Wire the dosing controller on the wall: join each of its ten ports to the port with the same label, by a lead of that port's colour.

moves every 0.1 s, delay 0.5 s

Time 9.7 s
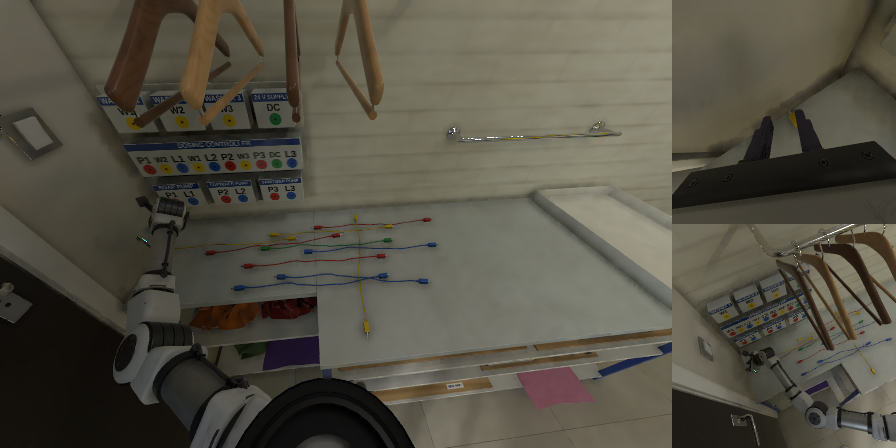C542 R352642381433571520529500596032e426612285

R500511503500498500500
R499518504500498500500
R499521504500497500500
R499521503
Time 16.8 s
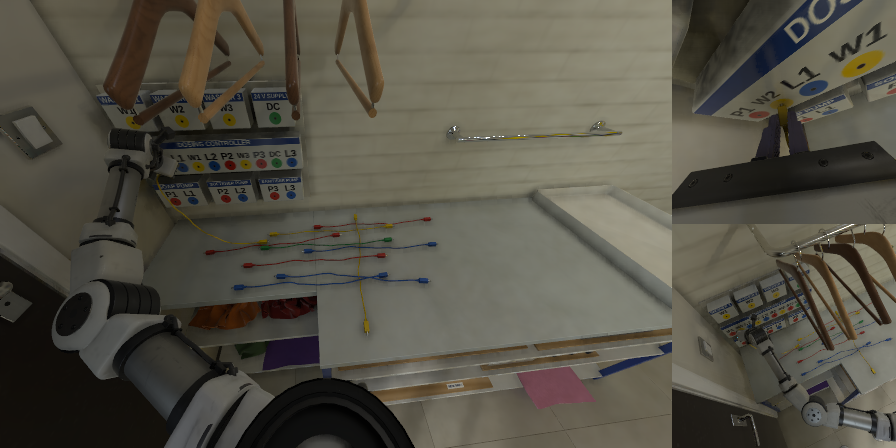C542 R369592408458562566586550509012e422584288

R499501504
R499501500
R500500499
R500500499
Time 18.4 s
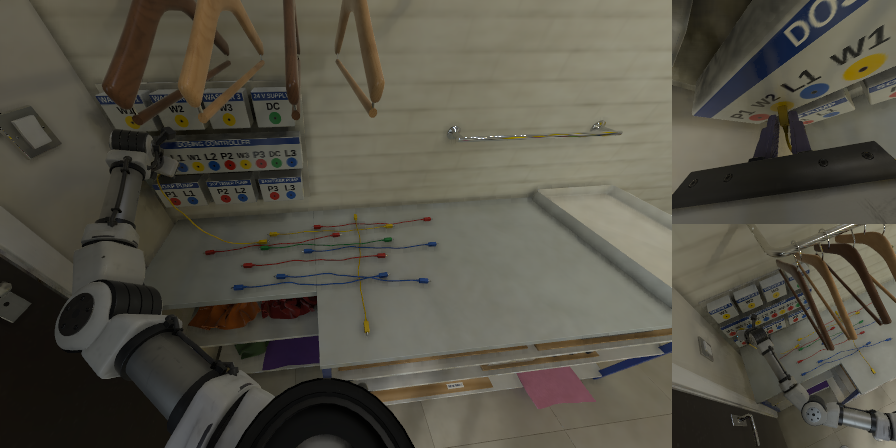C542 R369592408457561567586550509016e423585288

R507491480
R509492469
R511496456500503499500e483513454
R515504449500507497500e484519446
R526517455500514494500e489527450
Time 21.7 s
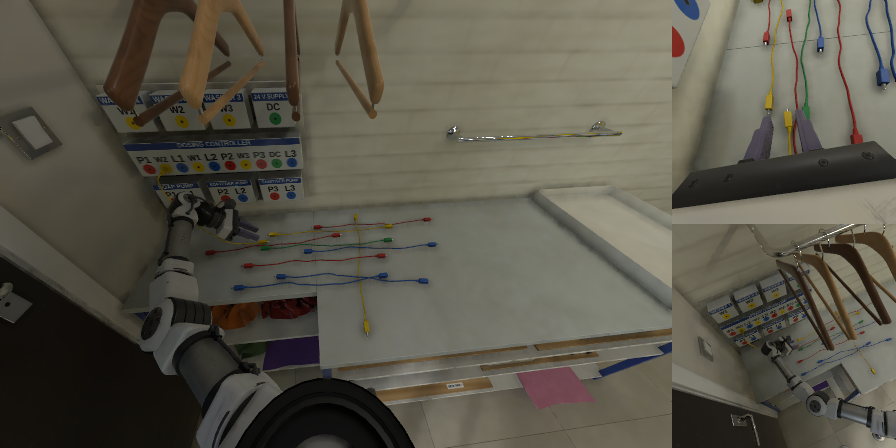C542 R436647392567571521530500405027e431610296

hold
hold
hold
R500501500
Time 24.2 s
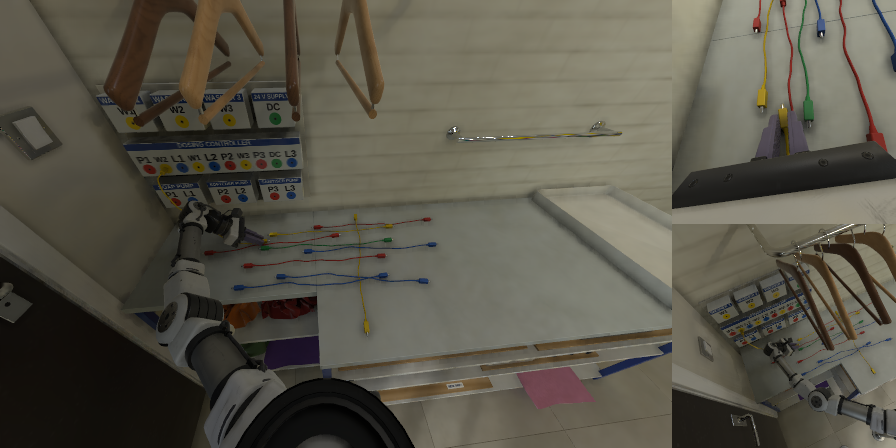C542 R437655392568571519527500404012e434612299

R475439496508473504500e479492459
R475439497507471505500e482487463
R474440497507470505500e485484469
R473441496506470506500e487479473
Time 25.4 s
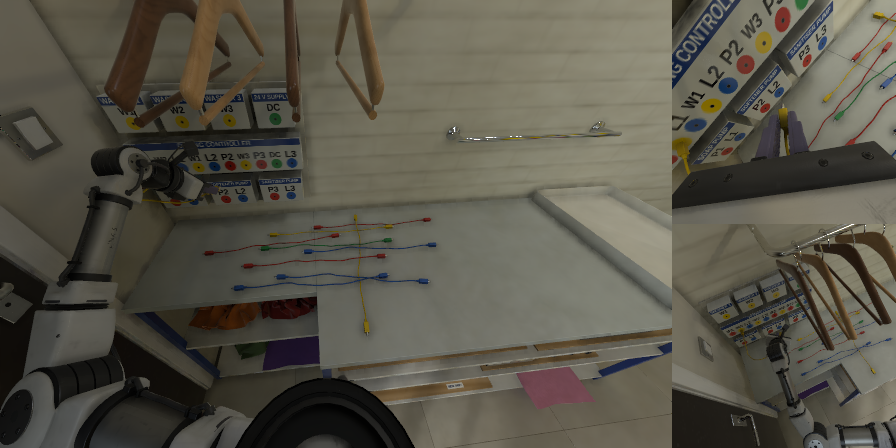C542 R416595386517569571586525455012e415596265

R489482546e521477546
R494495544500498501500e520488541
R497500532
R498502518
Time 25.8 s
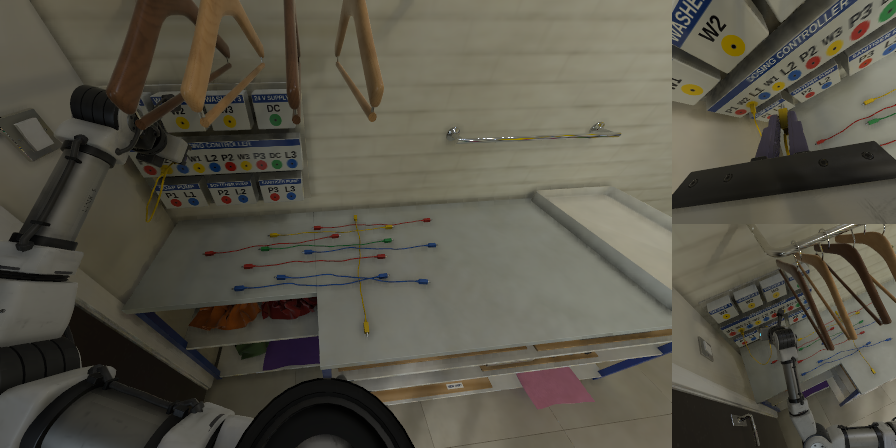C542 R403567385473565571592539499012e415576266

R499502508
hold
hold
hold
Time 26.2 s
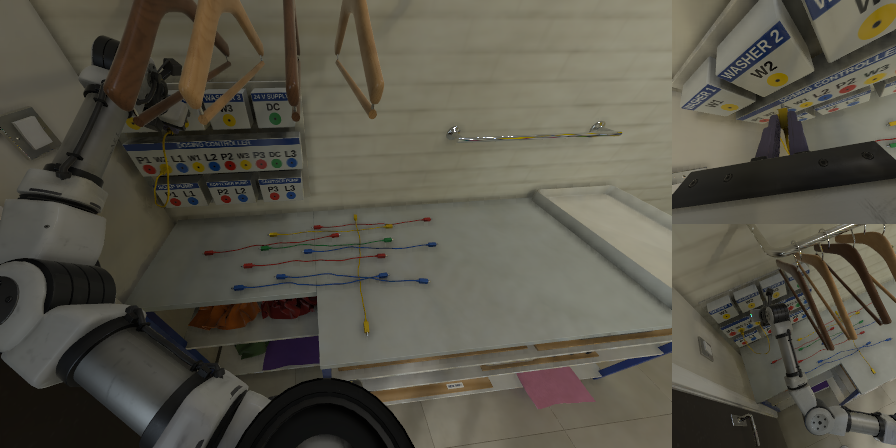C542 R397556401463564567590542510012e423564284

R500500505501501500500
R499499510
R499500511
R498501510
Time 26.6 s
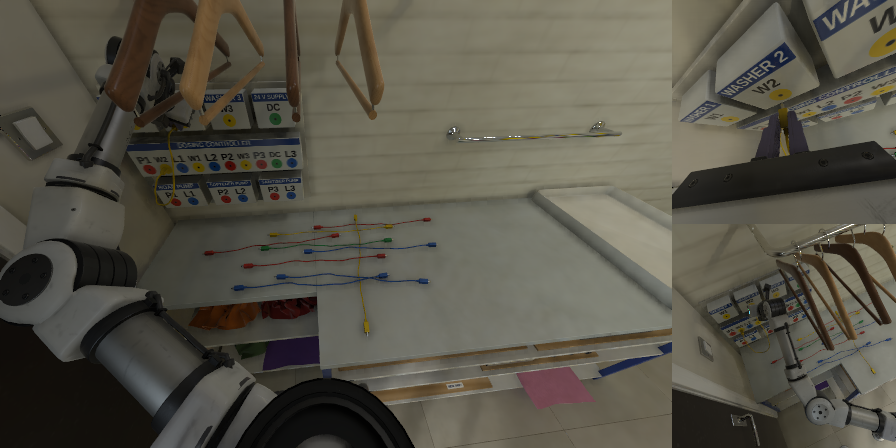C542 R397557406462564567590542510012e425563288

R498501510
R499500510
R499500512
R499501513
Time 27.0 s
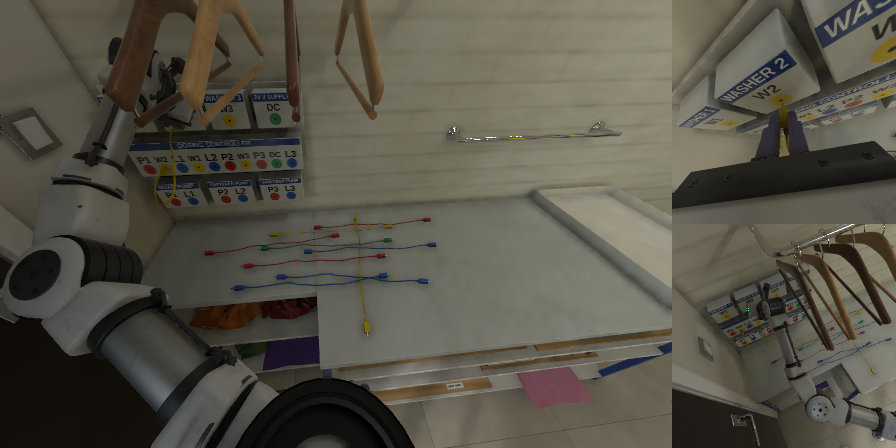C542 R397557409463564568590542509012e426563290

R499501510
hold
R500501504
R500501500
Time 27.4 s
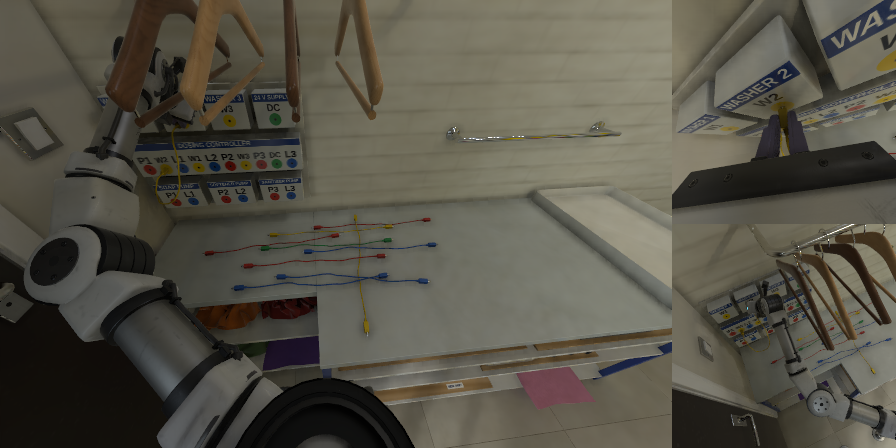C542 R396557412463565567590542509012e429563294

R500500499
hold
hold
hold
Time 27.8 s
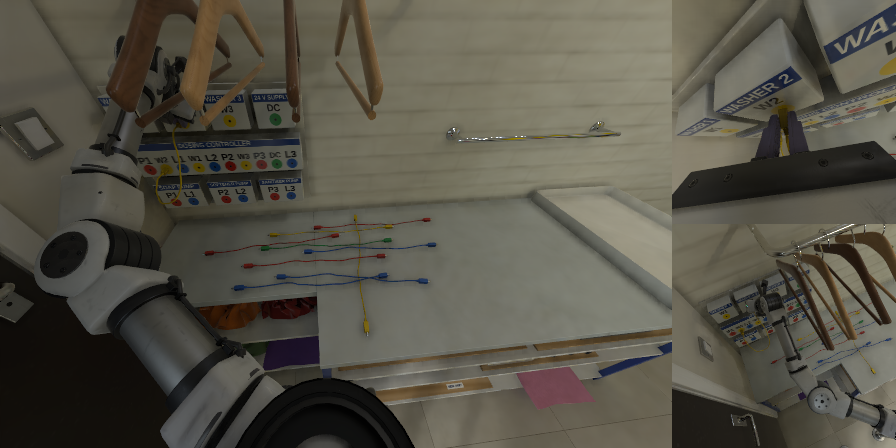C542 R396557413463565566590542509012e430562296

hold
hold
hold
R500499499500500500520
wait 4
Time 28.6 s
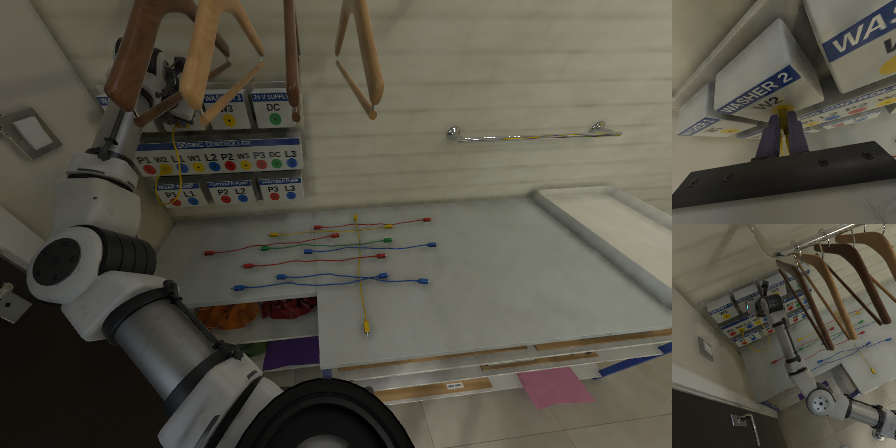C542 R396557412463564568590542510012e429563294

hold
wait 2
R501499498
R503496495
R505493486e493496486
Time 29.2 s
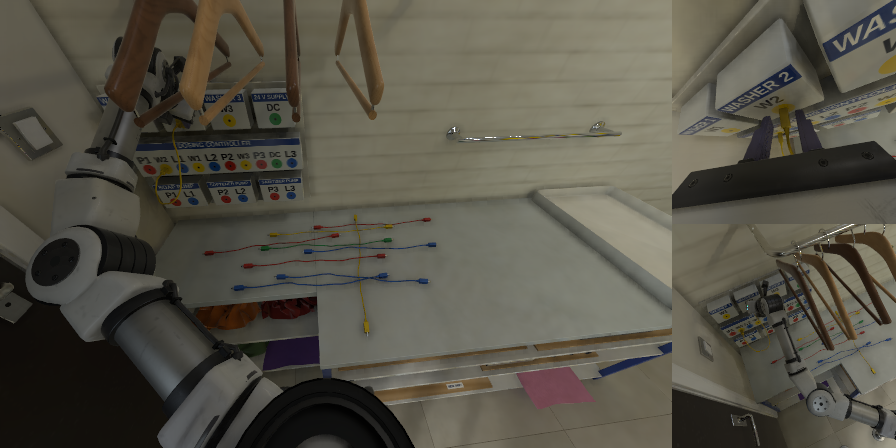C542 R396557412463563568590542510032e429563293

R508492475
R507494461
R508498449
R507504442e477511448
R507511439e479515444
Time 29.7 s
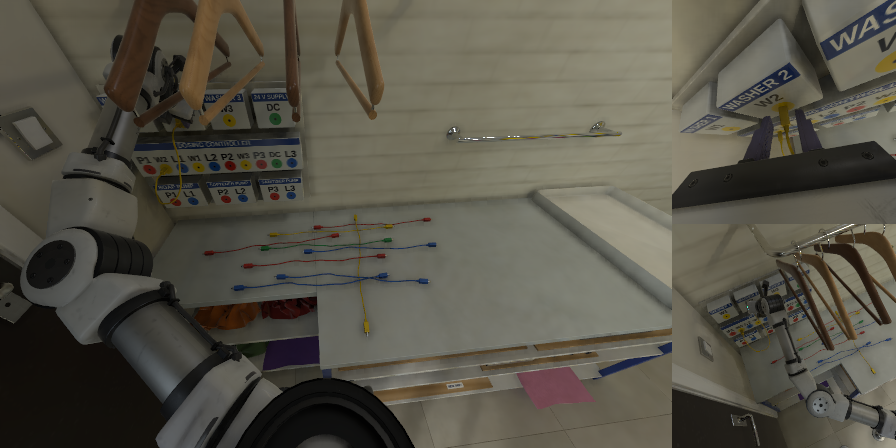C542 R397556410463564568590542510032e428563293

R506522443e483521447
R505536450e486532450
R504548461e491536458
R503555472e494539465
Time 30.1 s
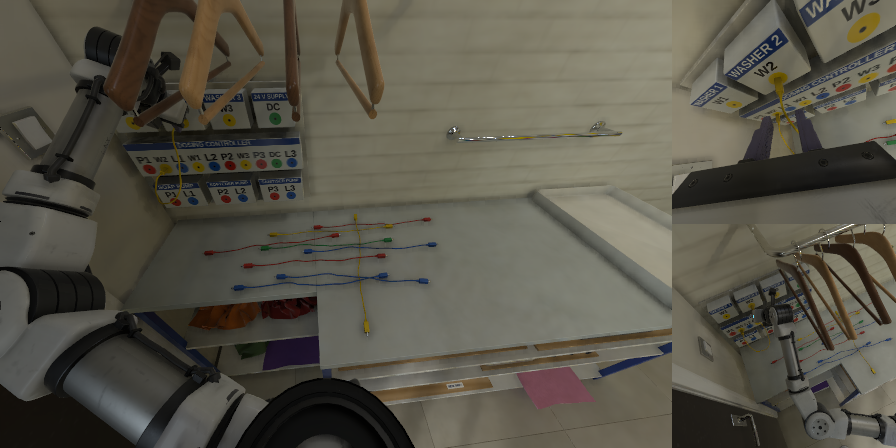C542 R400553393462563568590543510032e421564279

R505560481499499498500e498540474
R509561487500495497500e501537483
R513562491500488494500e502535493
R518554494502480491500e503528505
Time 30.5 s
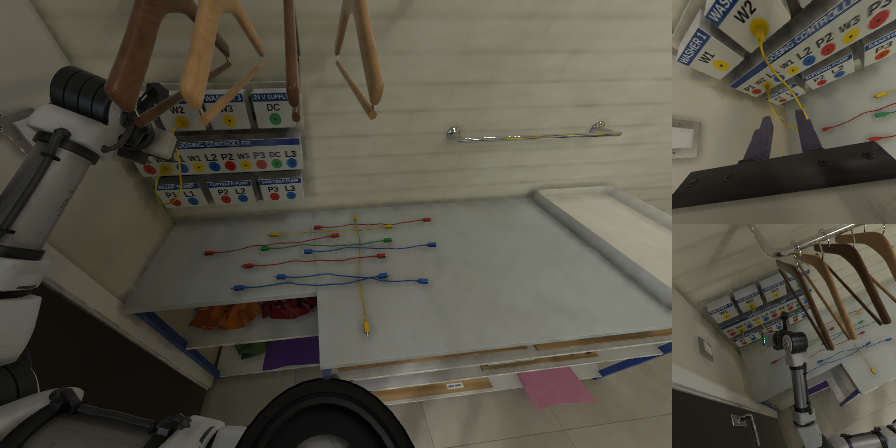C542 R403565370462563568590543510032e413574257

R521553495503475489500e503528513
R524549498504474488500e505526522
R527548500505473488500e507527528
R529546502506473489500e509529530
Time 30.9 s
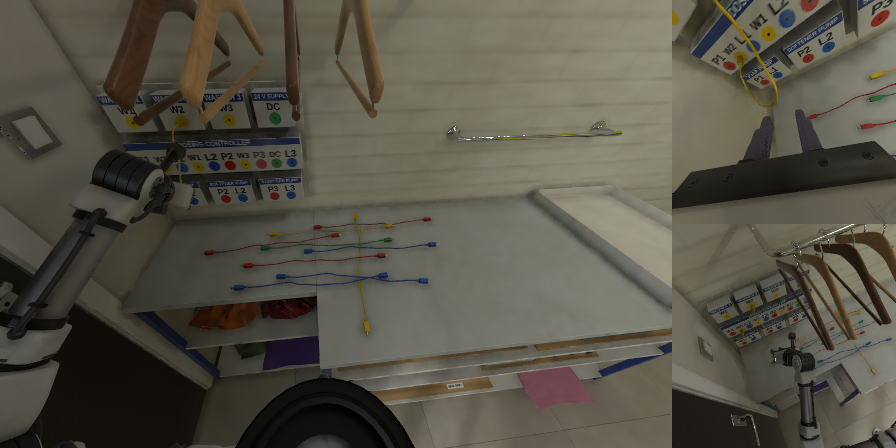C542 R406590363461564566590540515032e412590244

R530546503507473490500e512531532
R530545503508473491500e516533533
R529543503508476493500e518533529
R528541503507481495500e518530522
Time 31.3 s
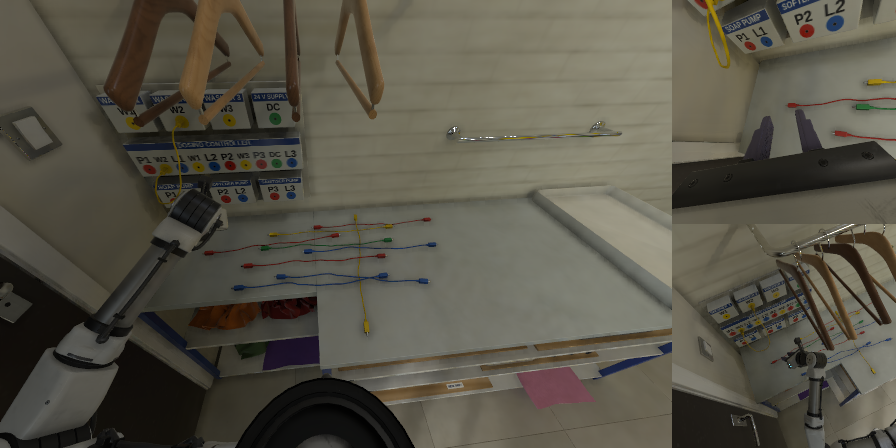C542 R415611361450568554585524548032e414602249

R522534502504488497500e514523514
R513524501502494498500e509514507
R506514500
hold
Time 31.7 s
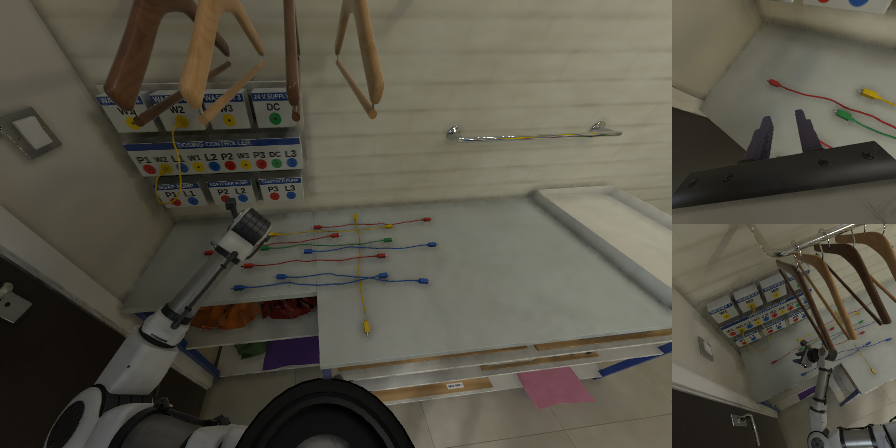C542 R427630362441570540562507578032e419615262

hold
hold
R497504502500498500500
R495509504500496500500
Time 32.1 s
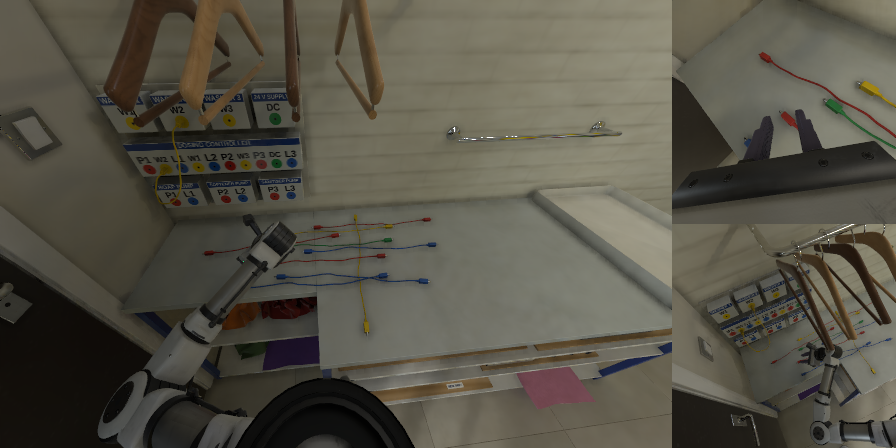C542 R435642363438570535549500587032e425625268

R493516505499494500500
R491520504500492500500
R493521503500494500500
R496519502500497500500e503505500
R499513501
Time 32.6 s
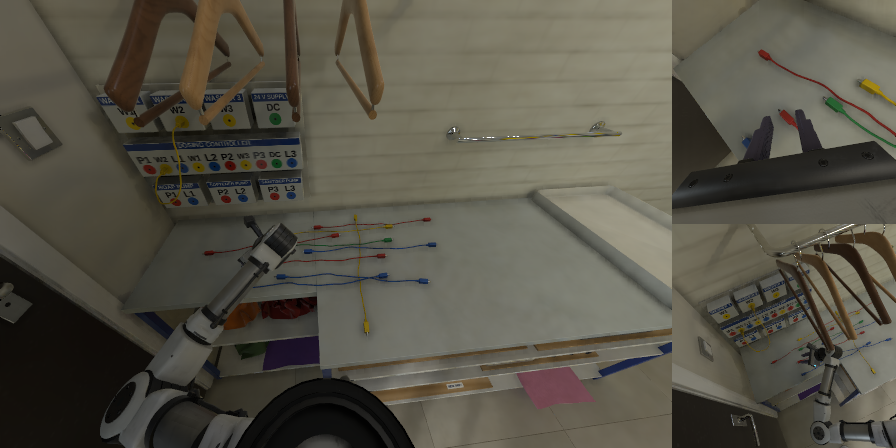C542 R435643363438570534548500588032e425626269

R500508500
R500504500
hold
hold
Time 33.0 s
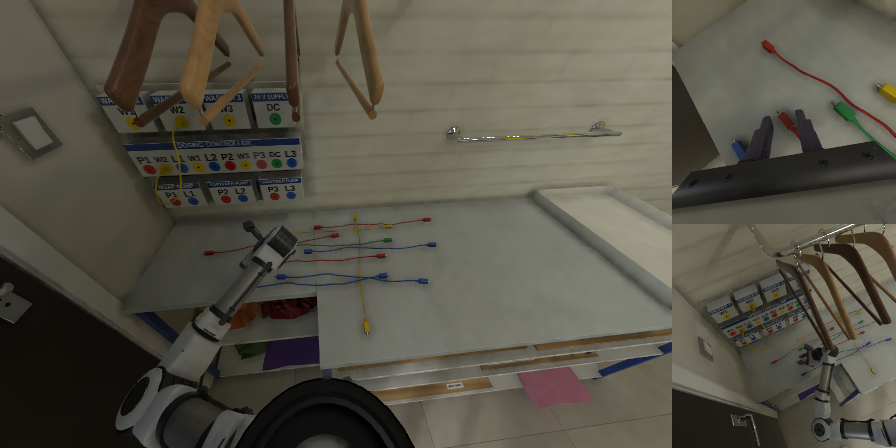C542 R432651365435571528540500592032e428629270

hold
R500500500500500500468
hold
hold
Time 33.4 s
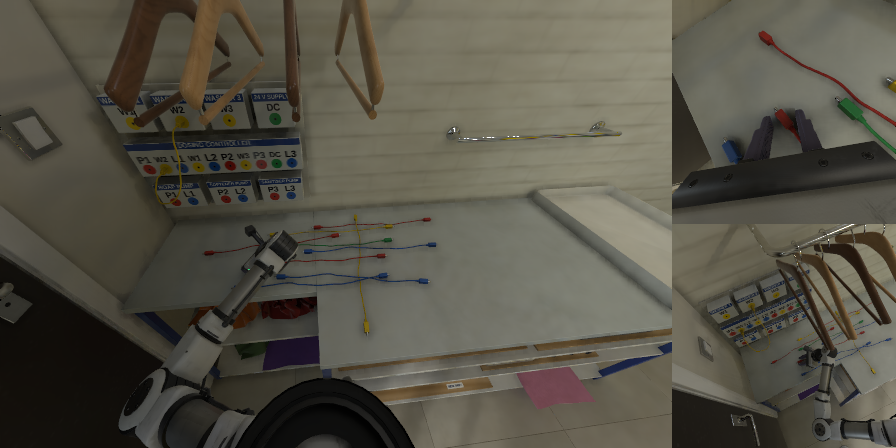C542 R432655365435571528539500592032e428630270

hold
hold
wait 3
R500497500
R500490500
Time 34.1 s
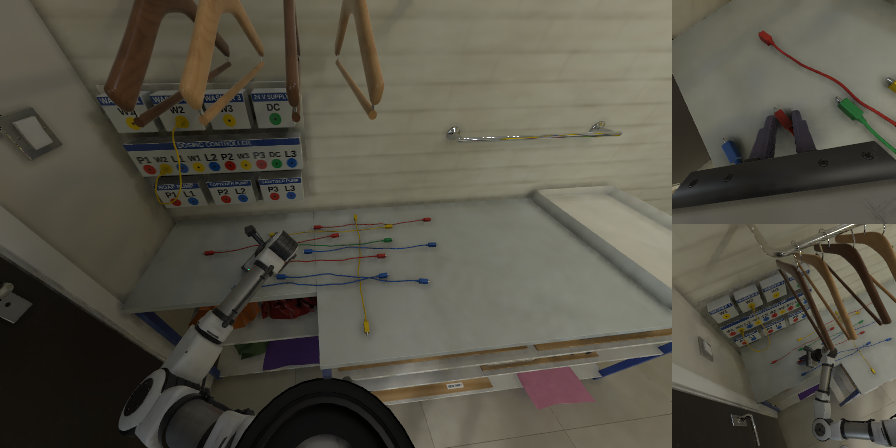C542 R431655365435571528539500592023e428630270

R492482500500501500500
R479475500499503501500
R463473499496509502500e483477483
R450476499493516504500e478470472
R442480499491522506500e479470464
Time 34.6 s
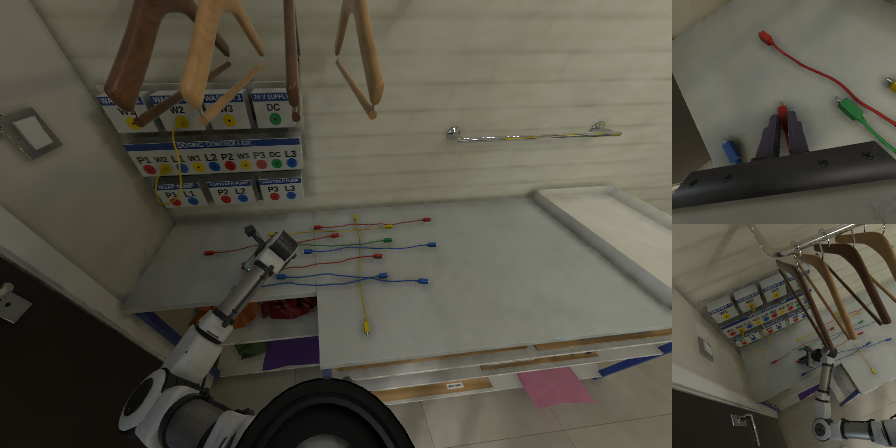C542 R431655365435571528539500592012e428630270

R440484499491525507500e483473462
R439485499491526508500e486473463
R439486500491527510500e489474467
R439485503492527511500e492475473
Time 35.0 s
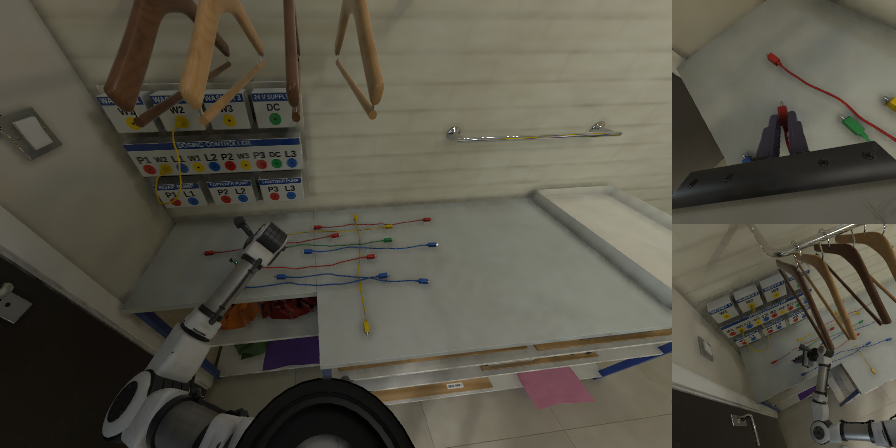C542 R423646365436571530545503589012e424624267

R440485506494527511500e494476481
R444483515495527512500e495476493
R451481528496527513500e496477510
R464481543497523511500e498478531
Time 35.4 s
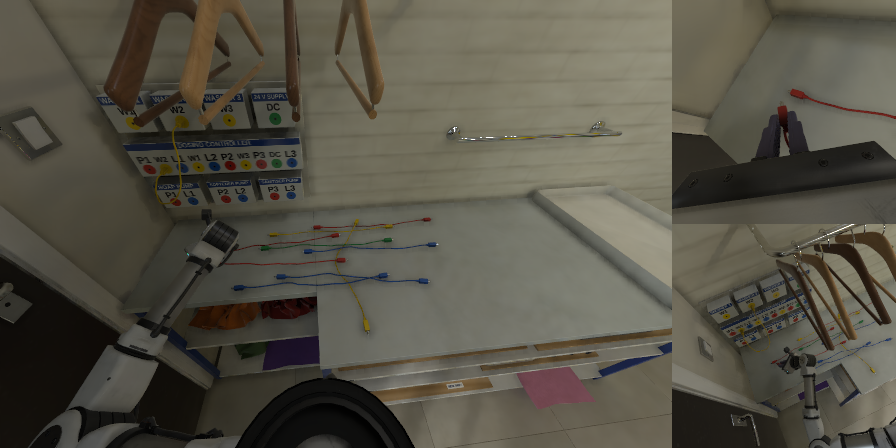C542 R399639365441569541570520568012e417612253

R480483555499517509500e502483546
R491487559500511506500e506487555
R496493555e510491556
R497497544
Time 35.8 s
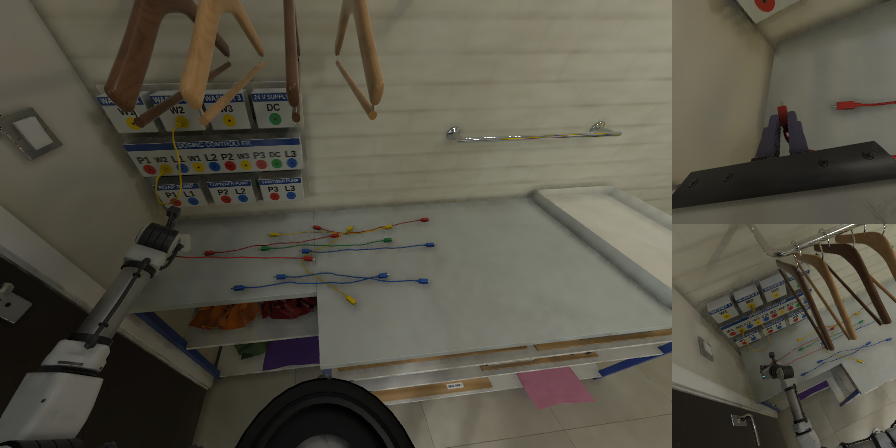C542 R374632368449566556586538534012e414602245

R498499530
R499501516
R501501507
hold
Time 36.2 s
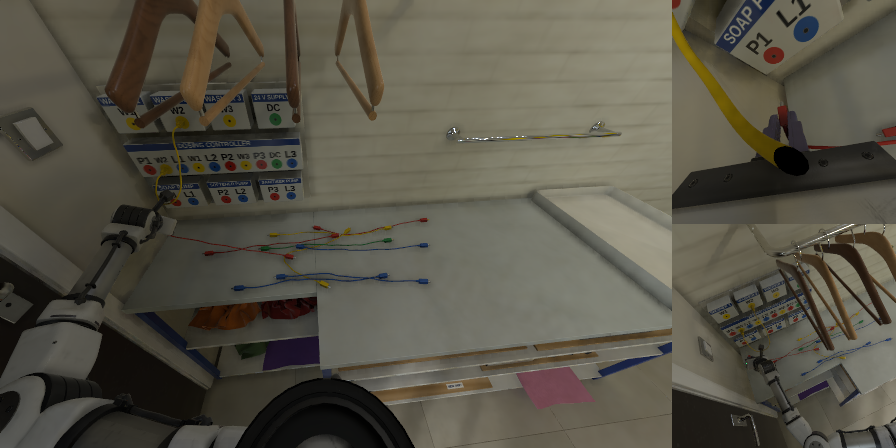C542 R363626388457562566586550510012e414594262

hold
R500501500
hold
hold
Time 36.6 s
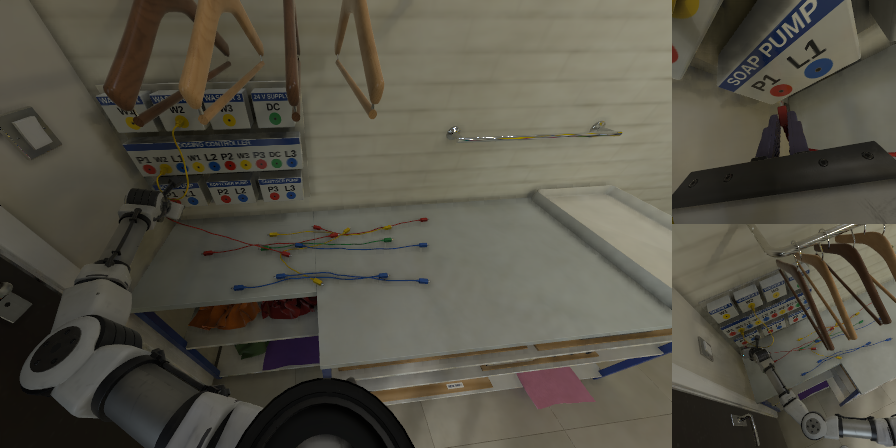C542 R362624401457561567586550509012e418592277

R500501500
hold
hold
hold
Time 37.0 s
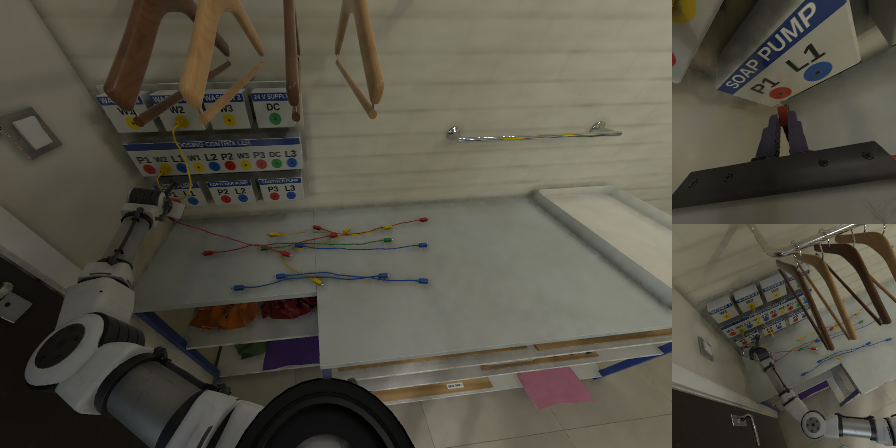C542 R362624402457561567586550509012e418592278

hold
R500499506
R500498511500501500500
R500499513
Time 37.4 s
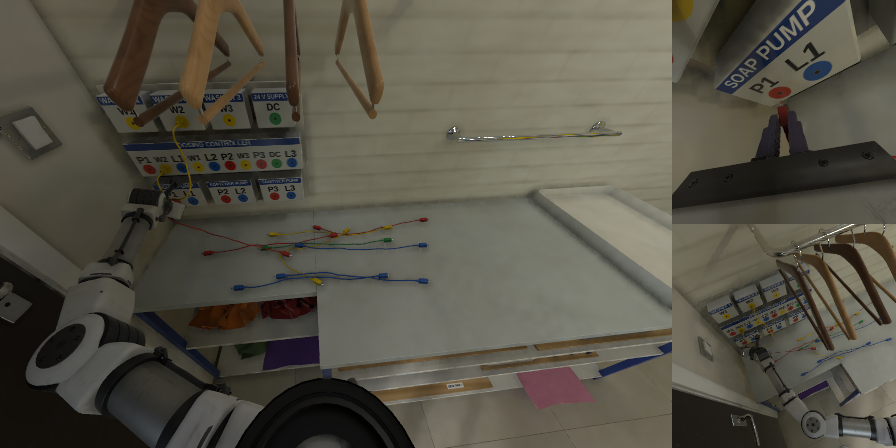C542 R362625402457561567586550509012e418592278

R498501511
R499501510
R498501511
R498501513
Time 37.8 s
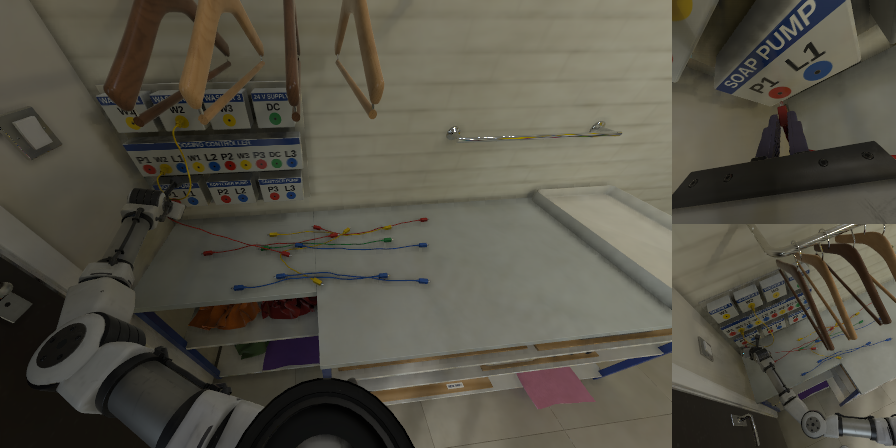C542 R362625402457561567586550509012e419592279

R498501514
R499501512501500501500
R499501511
R499500506
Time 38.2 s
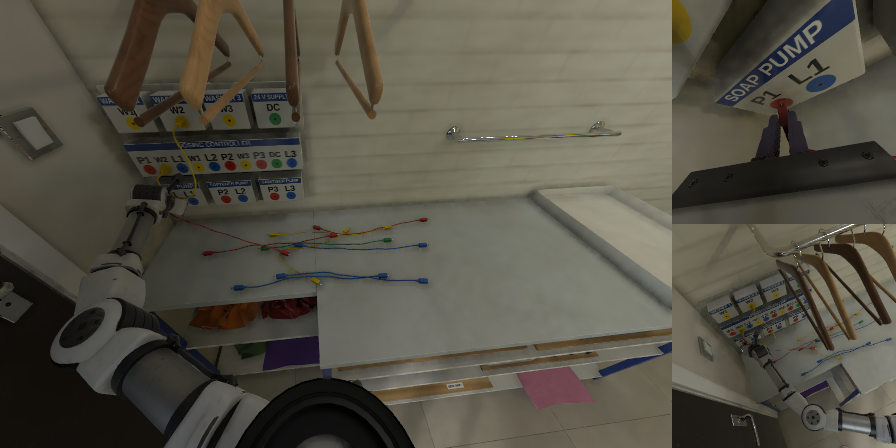C542 R362625407458562567586550508012e421592284

R500500502
R500500501
R500500502
hold
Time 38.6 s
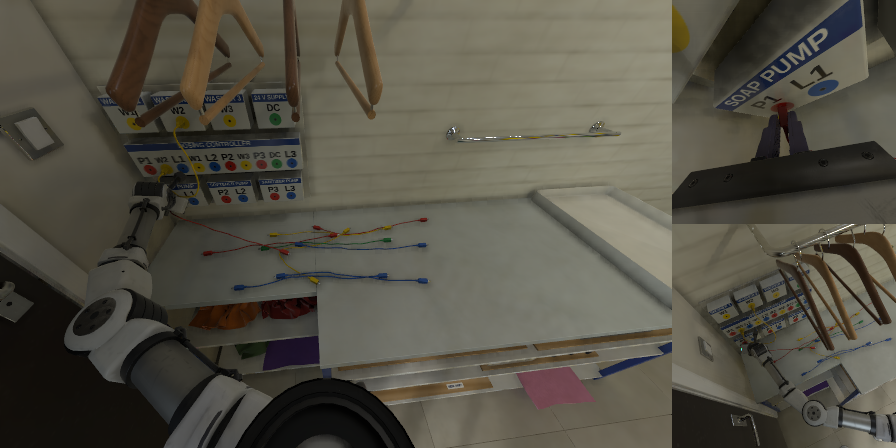C542 R361625409458563565587549508012e422591288

hold
hold
R500500502
hold
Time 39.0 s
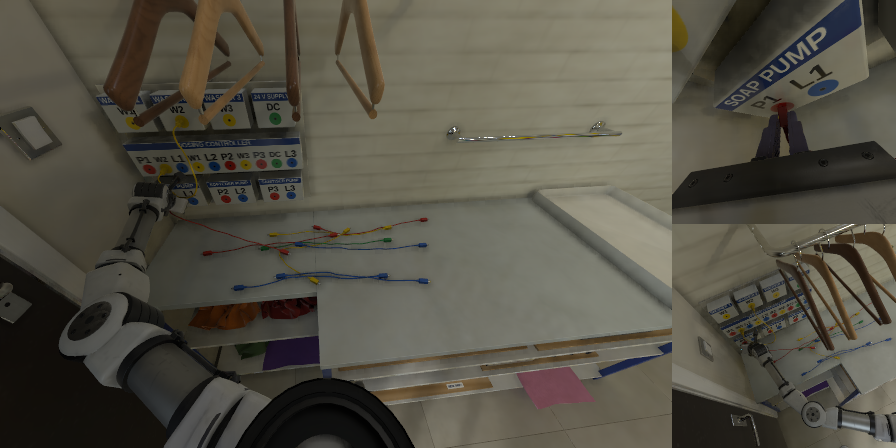C542 R362625408458562566586550508012e422592286

R500500500500500500500
hold
hold
hold
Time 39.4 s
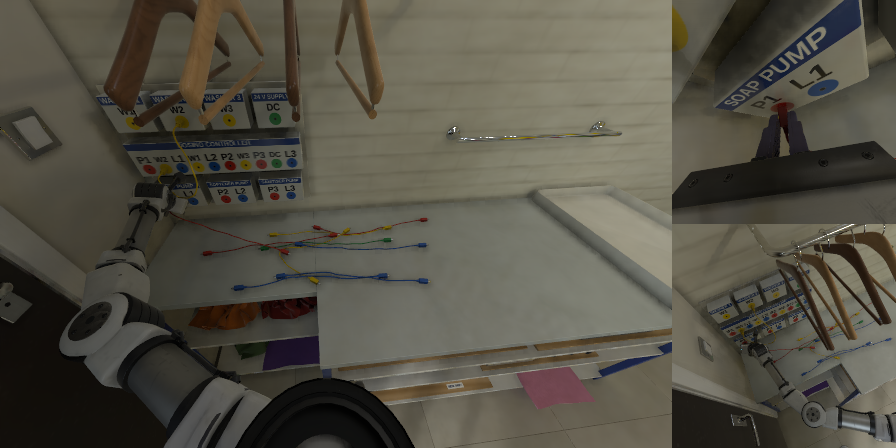C542 R362625408458562566586550508012e422592286

R500500500500500500520
hold
hold
hold
hold
